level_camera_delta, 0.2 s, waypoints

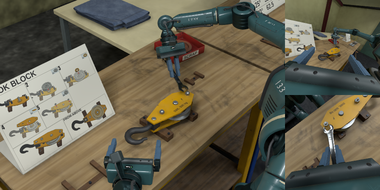R 132 895 1238, 19 85 -50, -94 0 -35, 17. L -19 735 693, 13 7 99, 99 -7 -12, 110. Base. Camera 996, 0 63 78, 100 0 0

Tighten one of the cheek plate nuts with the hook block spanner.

R503504494500500500483 L500500500 B500500500
